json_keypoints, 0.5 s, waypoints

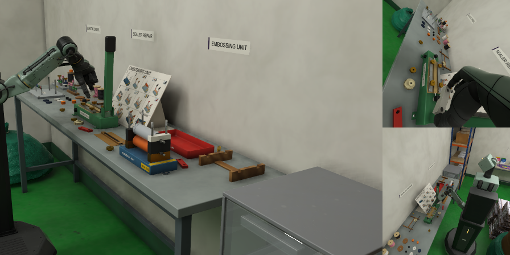R 108 475 170, 15 30 -94, -82 57 5, 49, tips 20 11 149, 20 104 150, 8 54 75, -13 52 67. Base. Camera 1937 -215 534, -79 55 -26, 56 83 3
{"arm": {"points": [89.8, 438.5, 283.0, 136.3, 455.2, 168.4, 79.7, 494.1, 171.7], "thumb": [19.8, 11.4, 148.8], "index": [19.9, 104.4, 150.4], "middle": [7.9, 54.1, 75.4], "ring": [-13.3, 51.6, 67.4]}, "base": [0.0, 0.0, 0.000]}

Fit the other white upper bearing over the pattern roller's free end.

{"arm": {"points": [176.8, 411.3, 286.9, 220.6, 419.7, 172.3, 186.4, 460.4, 174.6], "thumb": [20.8, 33.0, 146.8], "index": [21.6, 83.7, 149.3], "middle": [7.9, 53.3, 76.0], "ring": [-13.3, 50.8, 67.9]}, "base": [-0.2, 0.0, 0.000]}
